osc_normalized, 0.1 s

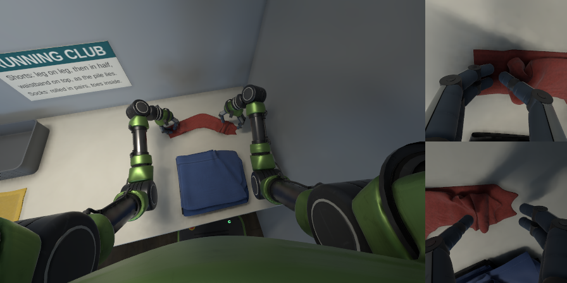R 587 -160 859, 0 0 -100, -44 -90 0, 69, tips 0 -44 146, 12 43 147, -12 42 147. L 610 156 819, 5 -13 -99, 35 -92 14, 7, tips 0 13 145, 12 -12 146, -12 -11 146. Base. Camera 99 -8 1566, 48 -5 -88, -11 -99 0

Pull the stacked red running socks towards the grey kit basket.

[0.000, 0.000, 0.000, 0.000, 0.000, 0.000, -0.10, 0.000, 0.000, 0.000, 0.000, 0.000, 0.000, 0.000, 0.000, 0.000, -0.004, 0.054, 0.000, 0.000, 0.000, 0.000, 0.83, 0.000, 0.000, 0.000, 0.000, 0.000, 0.000, 0.000, 0.000, 0.000, 0.000, 0.000, 0.000]
